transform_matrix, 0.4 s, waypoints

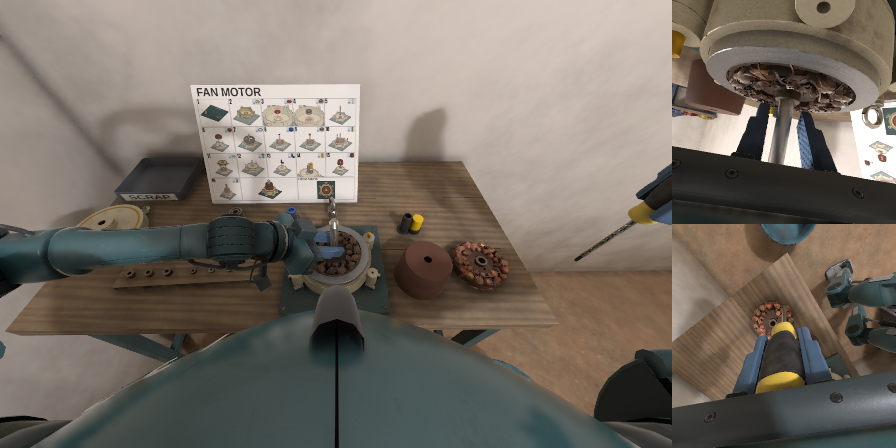R 309 -390 293, 1 3 -100, -94 35 0, 29. L 392 7 86, 38 -70 -60, 88 48 0, 30. Base. Head 0 50. Camera 106 0 493, 64 0 -77, 0 -100 0
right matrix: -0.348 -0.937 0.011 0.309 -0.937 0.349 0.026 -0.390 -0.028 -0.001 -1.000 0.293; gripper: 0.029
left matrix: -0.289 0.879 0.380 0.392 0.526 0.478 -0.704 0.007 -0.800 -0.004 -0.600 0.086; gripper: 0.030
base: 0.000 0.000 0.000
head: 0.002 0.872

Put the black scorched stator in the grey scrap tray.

right matrix: -0.349 -0.937 0.011 0.308 -0.937 0.349 0.025 -0.389 -0.028 -0.001 -1.000 0.292; gripper: 0.000
left matrix: -0.289 0.878 0.383 0.392 0.526 0.479 -0.702 0.007 -0.800 -0.001 -0.600 0.072; gripper: 0.000
